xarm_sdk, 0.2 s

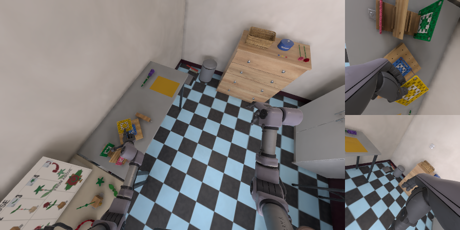R 592 -425 1120, 0 0 -100, 100 0 0, 96, tips 15 -12 123, 26 105 124, 5 106 125, -16 106 122, -40 102 103. L 442 383 945, 88 47 -7, 11 -5 99, 0, tips 15 -41 124, 21 -55 126, 5 -55 125, -12 -43 55, -28 -40 51. Base. Camera 222 8 1748, 44 6 -90, 13 -99 0
right.set_servo_cartesian([592.1, -424.6, 1119.7, -180.0, 0.0, 90.0])
right.set_gripper_position(850)
right.move_thumb(15.0, -12.1, 123.1)
right.move_index(25.9, 105.4, 124.4)
right.move_middle(5.0, 106.3, 125.3)
right.move_ring(-16.1, 106.2, 121.7)
right.move_little(-39.7, 102.0, 103.2)
left.set_servo_cartesian([442.3, 382.9, 944.5, 94.1, -5.3, 117.9])
left.set_gripper_position(0)
left.move_thumb(14.9, -40.6, 123.5)
left.move_index(21.1, -54.7, 125.6)
left.move_middle(5.0, -54.6, 124.7)
left.move_ring(-11.8, -42.8, 55.3)
left.move_little(-27.7, -40.0, 50.6)
base.move(0.0, 0.0, 0.0)

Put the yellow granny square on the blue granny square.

right.set_servo_cartesian([592.2, -424.5, 1119.8, -180.0, 0.0, 90.0])
left.set_servo_cartesian([440.3, 382.5, 916.4, 98.1, -2.0, 117.7])
left.move_thumb(18.8, -65.6, 111.8)
left.move_index(20.1, -39.2, 118.9)
left.move_middle(5.0, -43.1, 118.5)
left.move_ring(-11.7, -42.9, 55.3)
left.move_little(-27.4, -39.6, 50.9)
base.move(0.1, -0.1, 0.0)
